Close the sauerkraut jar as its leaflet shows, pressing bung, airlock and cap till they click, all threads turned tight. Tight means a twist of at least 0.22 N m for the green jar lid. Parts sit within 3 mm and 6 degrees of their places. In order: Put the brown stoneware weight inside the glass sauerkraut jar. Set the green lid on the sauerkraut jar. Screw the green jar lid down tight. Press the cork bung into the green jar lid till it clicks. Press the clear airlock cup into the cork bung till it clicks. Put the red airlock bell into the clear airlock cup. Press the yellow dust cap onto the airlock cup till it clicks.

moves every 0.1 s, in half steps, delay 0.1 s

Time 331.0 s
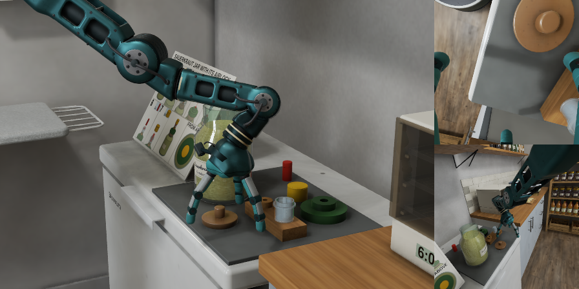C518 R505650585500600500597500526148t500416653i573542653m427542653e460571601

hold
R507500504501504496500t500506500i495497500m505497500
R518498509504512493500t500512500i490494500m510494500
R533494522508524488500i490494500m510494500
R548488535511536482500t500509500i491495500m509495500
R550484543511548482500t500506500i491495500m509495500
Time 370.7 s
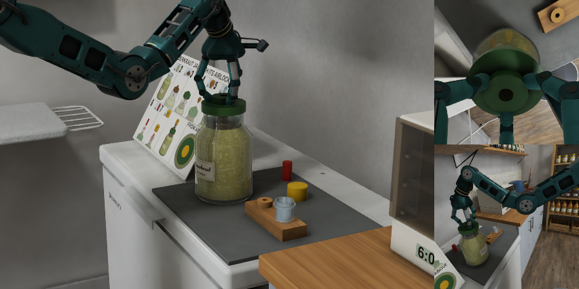C518 R502604649500600500444500417046t500468651i527515651m472516651e450579595

R501496503t500521491i474485486m526484486
R501494503t500508497i489494496m511494496
R501492503t500499500i500500501m500500501
R501492503500492500500t500499500i501500500m499500500
R501494503500458500500t500498500i501501500m499501500
R499498502500420500500t500498500i501500499m499501499
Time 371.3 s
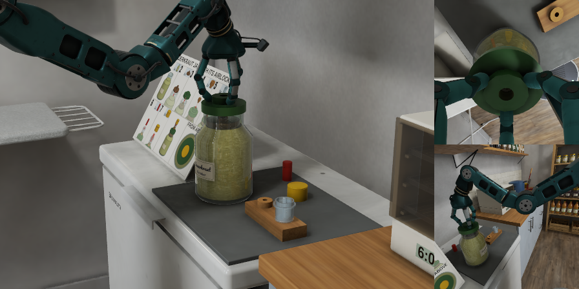C518 R502603650500600500445500417051t500467652i529517653m471517653e451578595

R502500501500402500500t500496500i502501499m497502499
R502502501500400500500t500498500
R500504500500400500500t500498500i502501500m498501500
R500504500499404502500i502501501m498501501
R500500500501422503500t500498501i502501501
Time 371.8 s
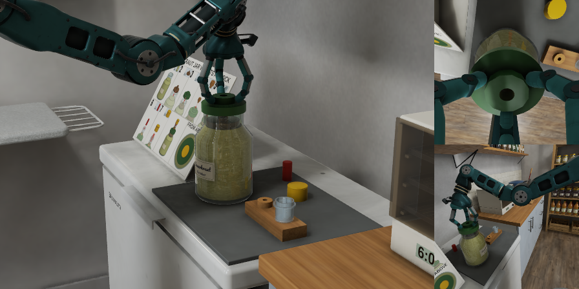C518 R502603650501600500526500404057t500463652i532518652m468519651e458569594

R500500500502442501500
R502502501500454500500i501501500
R502502501500456500500
R500502500500468500500
R498502499500486500500
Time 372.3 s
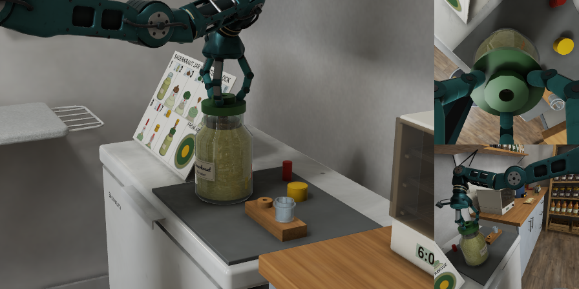C518 R502603650500600500574500433061t500461653i533519652m467519652e464551597

R500502500500496500500
hold
Rm499500500
Rt500501500
R500502500500502500500t500505500i496498500m504498500
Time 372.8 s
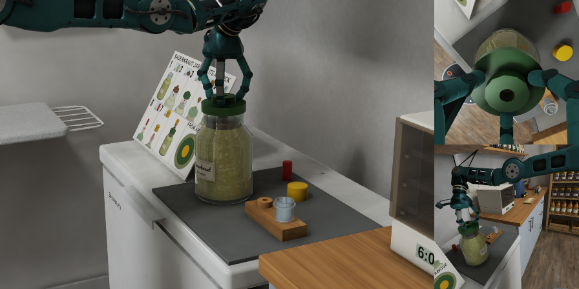C518 R502603650500600500579500438061t500461653i534519652m467519652e464546597

R501502498500506500500t500505500
R501502498500508500500t500505500i496498500
R500502500500508500500t500504500i496498500m504498500
R501502503500524500500t500501500i496498500m504498500
R502502501500550500500t500507498i492495498m508496498
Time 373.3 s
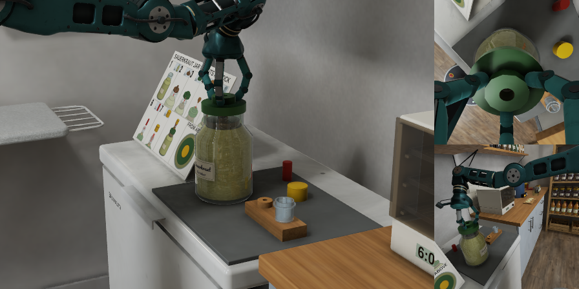C518 R501603650500600500576500435052t500466653i530517652m470517652e464551597

R502502501500566500500t500519493i478487490m522487490
R502502501500578500500t500530486i467481480m534480480
R502502501500590500500t500528488i468482482m532482482
R503500499500596500500t500526488i470482483m530483483
R501500498500596500500t500525489i471483484m529483484
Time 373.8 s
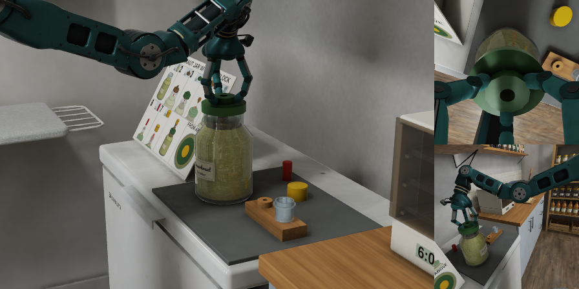C518 R502604650500600500523500403046t500469652i527516652m473516651e458570594

R501500498500596500500t500524490m528483485
R501500498500594500500
R500498500501564498500
R500498500501526498500
hold
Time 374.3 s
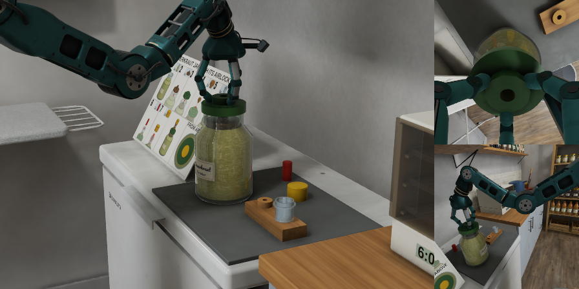C518 R502604650500600500445500416047t500469652i528516652m473516651e451578595

hold
hold
R501498498500500500500
R501496498
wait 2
R500494500t500515495i482489493m518490493
R500492500t500503499i497498499m503498499
Rt500499500i501500500m499500500
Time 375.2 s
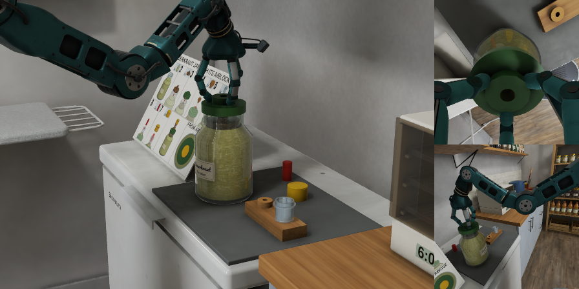C518 R502604650500600500443500418047t500468652i528516652m472516652e450578595

R500492500500494500500t500499500i501501500m499501500
R499494497500458500500t500498500i501501500m499501500
R499500497500420500500t500497500i501501500m499501500
R501502498500404500500t500495500i503502500m496502500
R503504499499400502500i504502500m496502500
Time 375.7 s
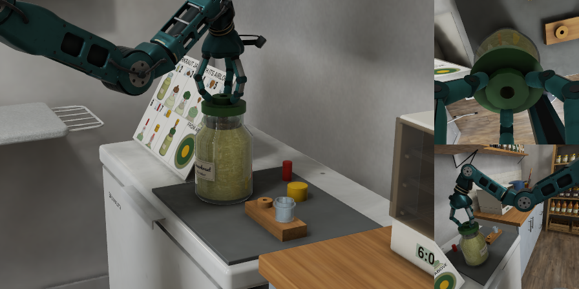C518 R502603650501600500480500402054t500465652i531518652m470518652e453576594

R502504501499400502500t500497500
R499504502501404503500
R499502502502424501500
R500500500502448501500
R501500498500458500500
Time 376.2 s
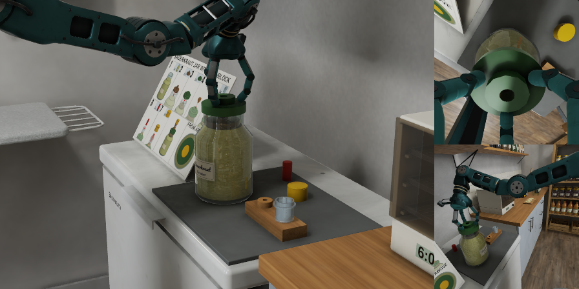C518 R502604650500600500557500418062t500461652i534520652m466520652e461562595

R503500499500460500500
R502502501500464500500
R499502502500478500500
R496500499
hold
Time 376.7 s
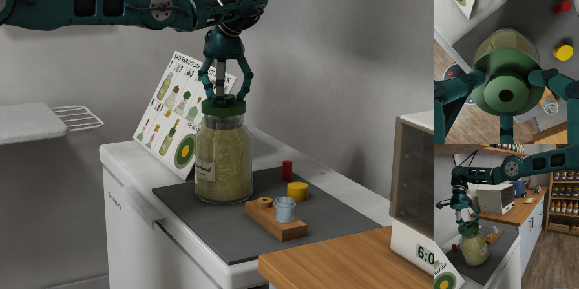C518 R502604650500600500578500438062t500461652i534520652m466520652e465544597

hold
hold
hold
hold
R500502500
hold
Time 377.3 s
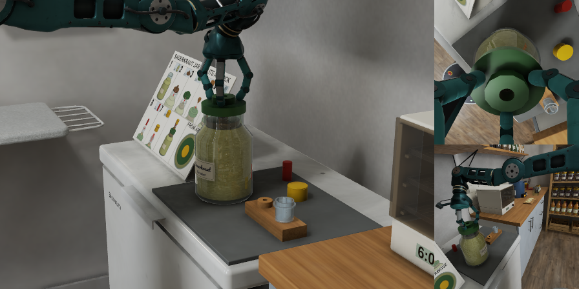C518 R502604650500600500578500438062t500461652i534520652m466520652e464546597

R500502500
hold
hold
R500502500500504500500t500503500i498499500m502499500
R500502500500506500500t500504500i496498500m504498500
R500502500499508502500t500504500
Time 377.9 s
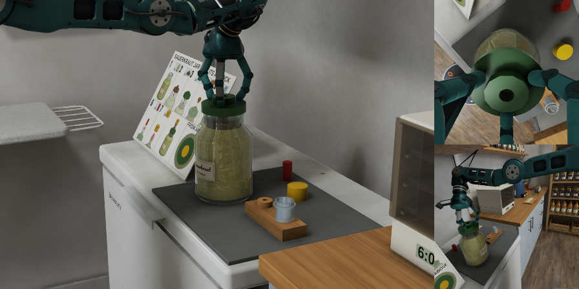C518 R502604650500600500577500436060t500463652i534519652m466520652e464547597

R500502500499512502500t500504500i496498500m504498500
R500502500500534500500t500504500i496498500m504498500
R501502498500556500500t500504500i496498500m504498500
R499502497500570500500t500501500i498499500m501499500
R498502499500584500500t500513495i484491494m516490494
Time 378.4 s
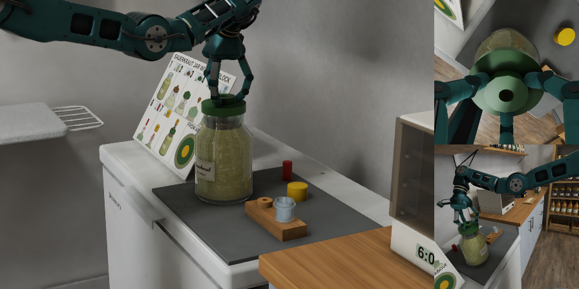C518 R502604650500600500554500416051t500467653i529517652m471517652e462559595

R500502500500592500500t500525489i471483484m530483484
R500502500500596500500t500530485i464479478m536479478
R498500499500598500500t500529487i466480480m535480479
R498500499501596498500t500529487i466480480
R497498501501584498500
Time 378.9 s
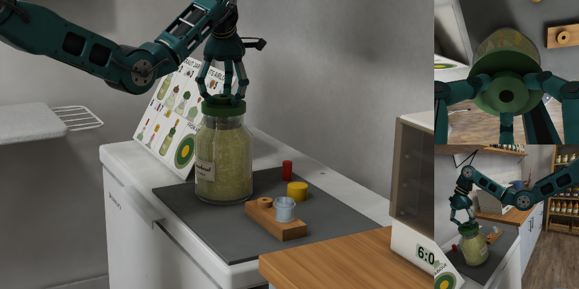C518 R502604650499600500471500404046t500469651i527516651m472516651e454576593

R497498501501548498500t500528487i467481480
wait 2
Rt500525489i470483484m531482483
R497496501500500500500t500512496i486492494m515491494
R497494501t500499500i500500501m500500501
R497492501501492498500t500499500i501500500m499500500
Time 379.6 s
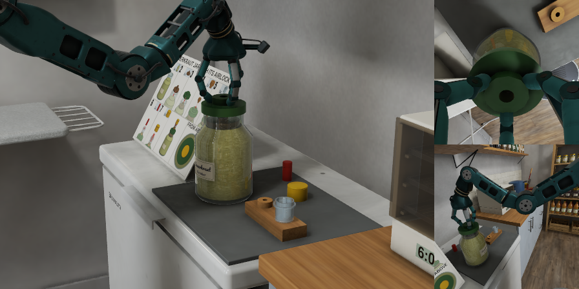C518 R502604650499600500443500418047t500469651i527516651m472516652e451578595

R497494501501458498500t500499500i501500500m499501500
R498498499500422500500t500499499i501500499m499501499
R501502498499404502500t500497499i502501499m497502499
R501504498500400500500m497502500
R503502499500400500500t500498500
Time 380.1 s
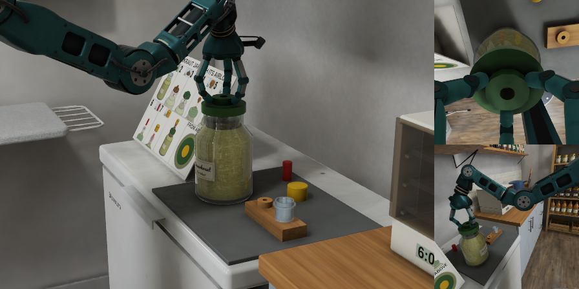C518 R501604650500600500489500401053t500465651i530517651m470517652e455575593

R502502501502404501500
R499500502502426501500t500498501i501501501
R500500500500448500500i502501501m499501500
R502502501500458500500m499501501
R502502501500460500500
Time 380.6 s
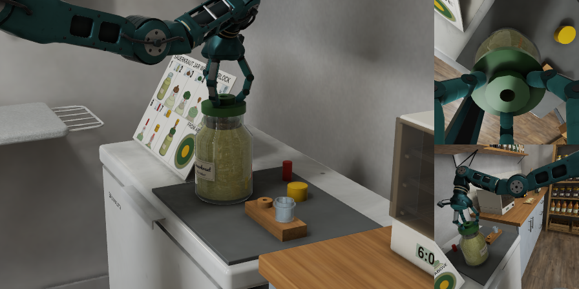C518 R502604650500600500560500420058t500462652i532519652m468519652e462560595

R500502500500464500500
R500502500500476500500
Rm499501500
hold
hold
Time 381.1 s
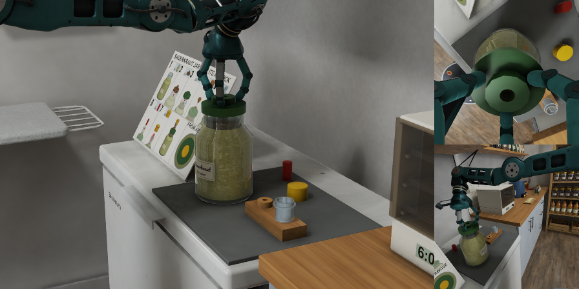C518 R501604650500600500579500438060t500462652i533519652m467519652e464545598

R503502499500504500500t500504501i496498501m504498501
R501502498500506500500
R500502500500508500500i496498500m504498500
R500504500499514502500t500504500i495497500m505497500
R501504503500532500500t500507498i491495497m509495497
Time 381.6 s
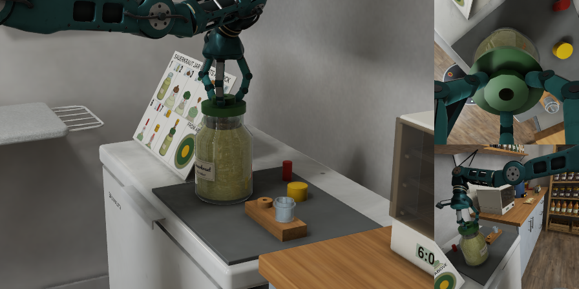C518 R502604650500600500576500435053t500466653i530517653m469518653e464549597

R499504502500550500500t500519493i476486490m524486490
R499504502502562501500t500530486i466480480m536479479
R500502500502576501500t500527488i468482482m534480481
R499502502500590500500t500526489i471483484m531482483
R499502502500596500500t500524490i473484485m529483485
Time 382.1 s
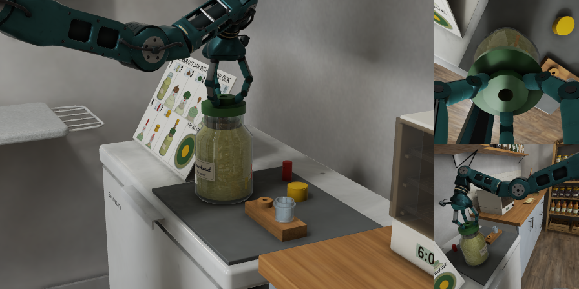C518 R502604650500600500538500408047t500468652i526515652m472516652e460566594

R499502502500598500500t500523491i474485486m528483486
R499502502500598500500t500522491m527484486
R499500502501592498500i475485487
R499500504501560498500
Rm526484487
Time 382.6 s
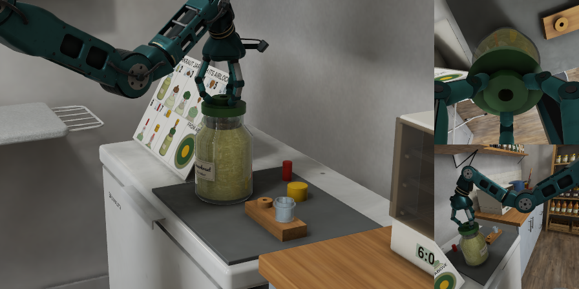C518 R502604649500600500452500412047t500468652i526515652m472516652e451578594

R501500503500504500500
hold
Rt500518494i480488491m521487491
R501498503t500507498i492495497m509495497
Rt500499500i501500500m499500500
R501496503t500499500
R499494502500494500500t500498500i501501500m499501500
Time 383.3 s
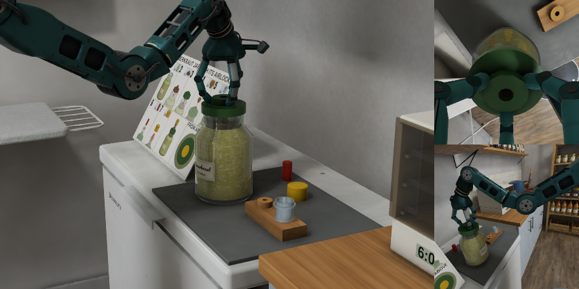C518 R502604649500600500443500418049t500467652i527516652m471517652e451579595

R499496502500462500500t500498500i501501500m499501500
R500500500500424500500t500495500i504502500m496502500
R502502501500404500500t500496500i505503500
R502502501500400500500
R502502501500400500500t500499500i502501500
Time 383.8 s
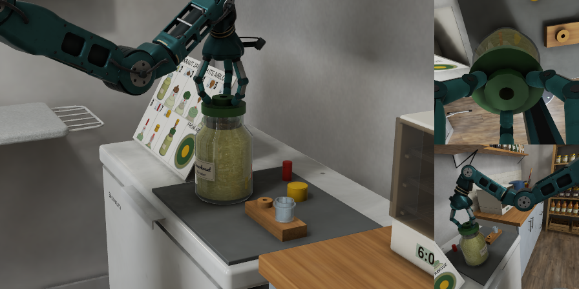C518 R502604650500600499487499401059t500462652i532519652m467519652e455575593

R502502501502402501500
R500502500502420501500
R500502500502444501500
R500502500500456500500
R502502501500460500500
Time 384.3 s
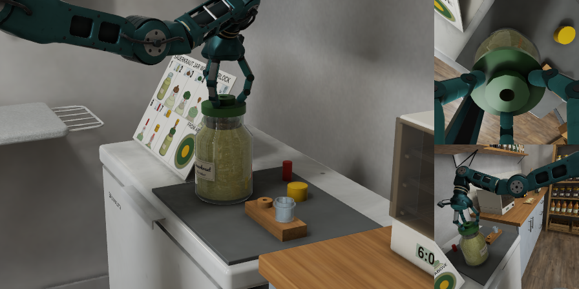C518 R502604650500600500560500420062t500461652i534520652m466520652e462560595

R502504501500464500500
R500504500500478500500
hold
hold
hold
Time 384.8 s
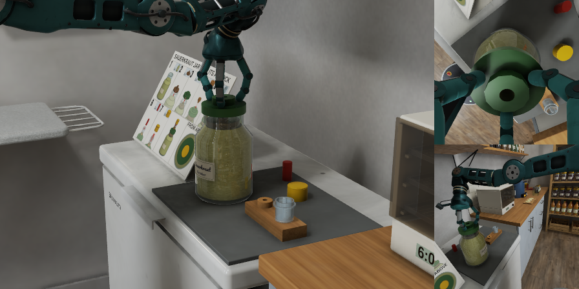C518 R502604650500600500578500438061t500461652i534520652m466519652e464547597

R502502501499504502500t500505500i495497500m504498500
R500502500499506502500i492495500
R501504498500508500500i496498500
R501504498500514500500t500505500i496498500m504498500
R500504500498534499500t500501500i499500500m501500500
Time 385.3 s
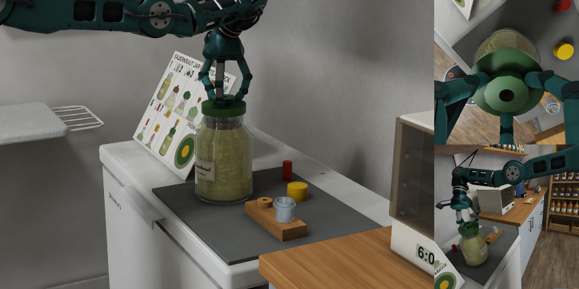C518 R502604650500600500576500435053t500466652i529517652m469518652e464549597

R500504500500556500500t500516495i481489493m519489493
R500504500500570500500t500530486i465480479m535480480
R503502499500576500500t500538478i456474466m544474467
R500502500500564500500t500536480i457475468m542476470
R501504498500544500500t500534482i458476470m540477472
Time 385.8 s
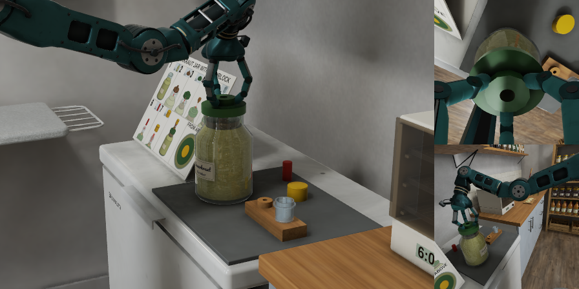C518 R502605650500600500536500407046t500469651i527516651m472516651e459567594

R501504498500532500500i459476471
R501506498500530500500
R501508498500530500500
R501508498499530502500
R501508498499528502500
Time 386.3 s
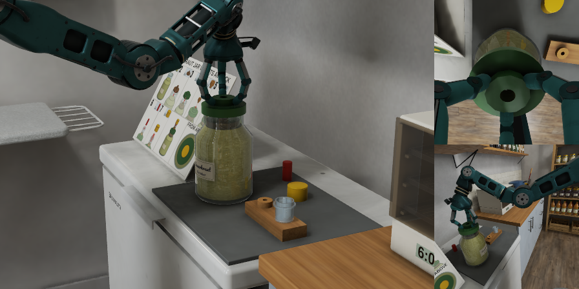C518 R502605650501600500503500400046t500470651i527516651m473516651e456574593

R501508498500528500500
R501508498500528500500
R501508498499530502500
R501508498499530502500
R501508498500528500500
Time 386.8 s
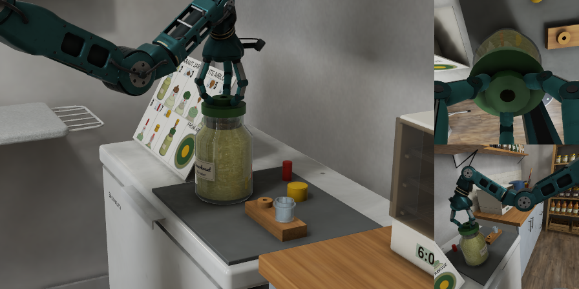C518 R502605650500600500476500403046t500469651i527516651m473516651e453576593

R501508498500528500500
R501508498501528503500
R501508498501524503500
R500508500500516500500
R500508500500512500500
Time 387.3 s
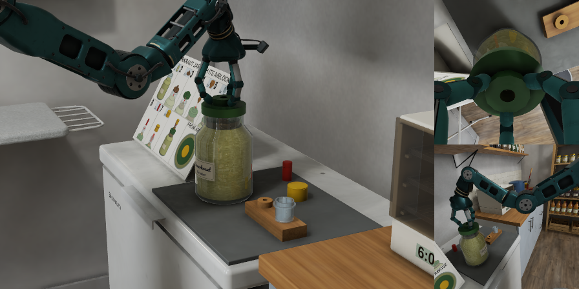C518 R502605650500600500453500412046t500469651i527516651m473516651e451578594

R501508498499510502500
R501508498499510502500
R500508500500510500500t500534482i458476470m541477472
hold
hold
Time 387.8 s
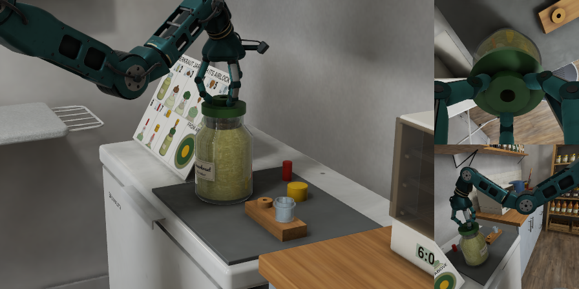C518 R502605650501600500444500417046t500470651i527516651m473516651e450579595

R501506498t500523490i470482484m529484485
Rt500506498i492495498m508496498
R501504498t500499500i500500501m500500501
R501502498499494502500t500499500i501501500m499500500
R500502500499454502500t500499500i501501500m499501500
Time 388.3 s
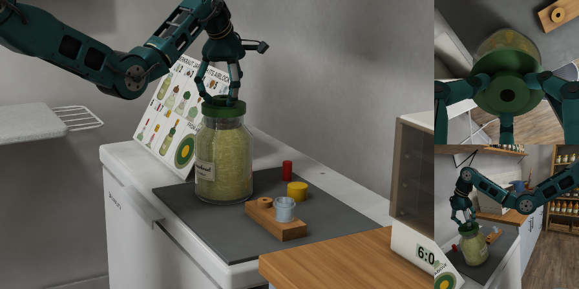C518 R502605650500600500444500417048t500468652i528516652m472516651e450579595

R501504498500412500500t500499500i502501500m499501500
R501502498502390501500t500497500i503502500m497502500
R503502499501394503500t500496500
R502502501501432503500
Ri502501500
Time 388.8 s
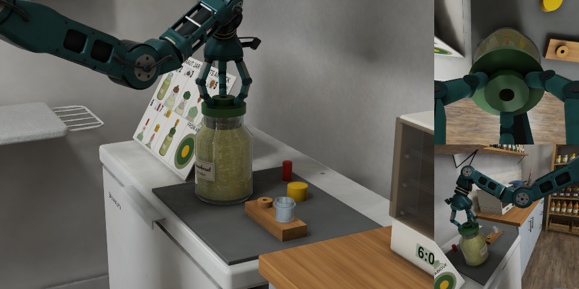C518 R502605650500600499513499401055t500465652i531518652m469518652e457572593

R499502502502496501500i502501500
Rt500501500
Rt500501501i500500501m501500501
R500502500500504500500t500503501i498499501m503498501
R500502500500506500500t500503501
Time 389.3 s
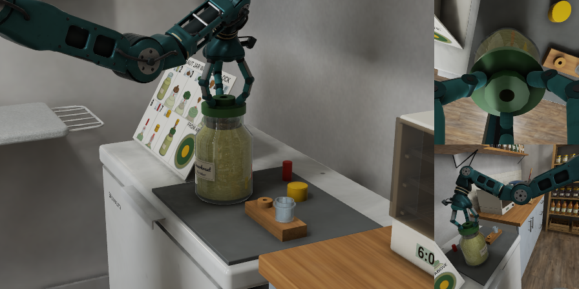C518 R502605650500600500524500403057t500463652i532519651m468519652e458570593

R500504500500508500500t500505500i497498500m504498500
R499504502500510500500t500505500i496498500m504498500
R499506502500518500500t500501500m504498500
R502508501500524500500i500500501m499500500
R502510501500528500500t500515495i483490494m518489493
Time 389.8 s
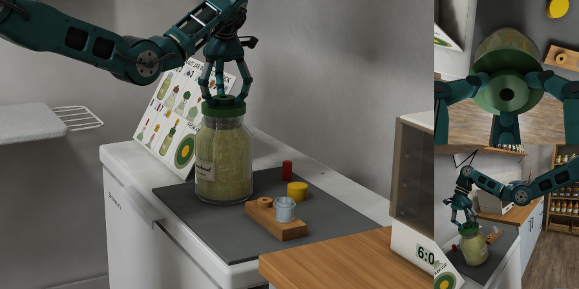C518 R502604650500600500514500401051t500467653i530517652m470517652e457571593

R500510500500528500500t500530486i467481481m535480480
R499512502500528500500t500538479i457475469m544474468
R499512502499528502500t500536480i460477472m542476471
R499512502499528502500t500534482i461478474m540477473
R499510502498530499500i462478475m540477474
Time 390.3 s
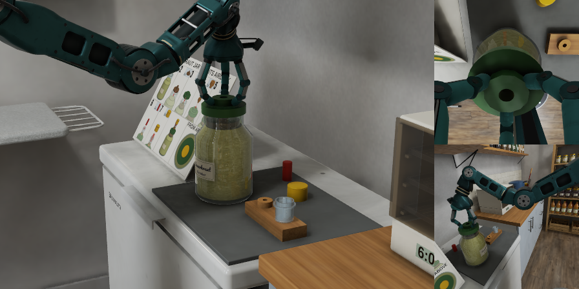C518 R502605650500600501489501401046t500469652i527516651m472516651e455575593

R499510502498530499500
R499510502499528502500
R499510502499528502500
R499510502498528499500
R499510502498528499500
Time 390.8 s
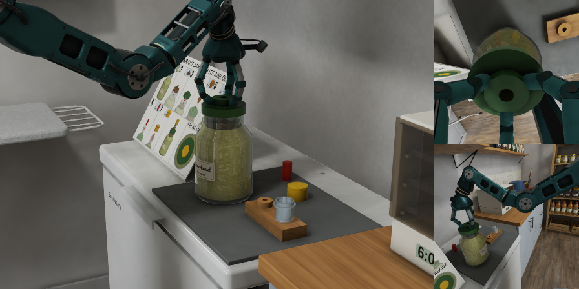C518 R502605650500600501464501407046t500469652i527516651m472516651e452578593

R499510502499526502500
R499510502499518502500
hold
hold
R499508502t500527488i470482483m531481482
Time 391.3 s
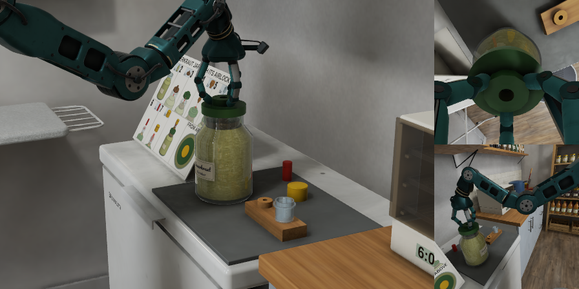C518 R502605650500600501449501414046t500469652i527516651m472516651e451579594

Rt500509497i489493496m512493496
R499506502t500499500i500500501m500500501
R499504502498496499500t500499500i501501500m499501500
R499504502498458499500t500499500i501501500m499501500
R499504502499418502500t500499500i501501500m498501500
R502504501499398502500t500496500i503501500m496502500
R499502502500400500500t500494500i504502500m495503500
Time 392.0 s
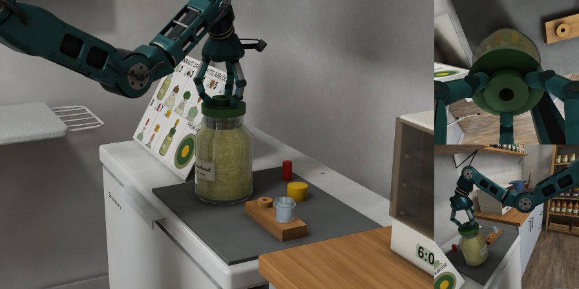C518 R502605650500600500476500403052t500466652i530517652m471517651e454577593

R497502501500438500500t500494501i504502501m496502501
R497502501502476501500t500495501m497502501
Rm497502502
Ri501501501
Rt500503500i498499501m500500501
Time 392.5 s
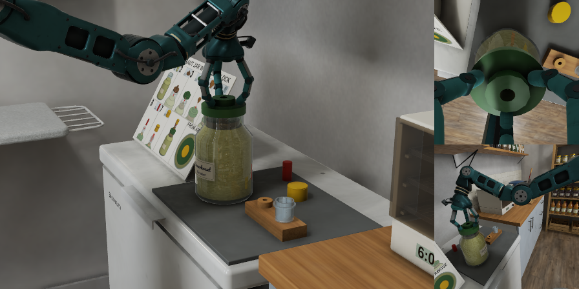C518 R501605650500600501524501403062t500459653i534519652m467519652e458570593

R500504500499504502500t500509500i496498500m504498500
R500504500498506499500t500511500i495497500
R500504500500508500500t500506500m504497500
R500504500500510500500t500504500i495497500m504497500
R500506500499518502500t500501500i498499500m501500500
